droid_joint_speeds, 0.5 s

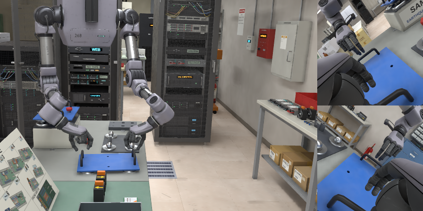R joints -2 -1 92 46 -79 -80, 389 -116 92, 5 20 -98, 25 95 20, 39, tips 15 19 124, 23 74 125, 5 74 125, -11 40 66, -27 38 59. L joints 23 -2 59 45 -95 -105, 451 116 91, -5 -19 -98, 26 95 -20, 31, tips 15 -24 124, 22 -70 125, 5 -70 125, -11 -40 66, -27 -37 60. Torso joints 739. Base. Camera 1910 -441 668, -88 41 -23, 41 91 4

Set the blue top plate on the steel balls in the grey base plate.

[0.00, 0.00, 0.00, 0.00, 0.00, 0.00, 0.59, 0.000, 0.000, 0.000, 0.000, 0.000, 0.000, 0.000, 0.000, 0.000, 0.000, 0.000, 0.000, 0.000, 0.000, 0.000, 0.00, 0.00, -0.01, 0.00, 0.01, 0.00, 0.68, 0.000, 0.000, 0.000, 0.000, 0.000, 0.000, 0.000, 0.000, 0.000, 0.000, 0.000, 0.000, 0.000, 0.000, 0.000, 0.000, -0.001, 0.001, 0.003]
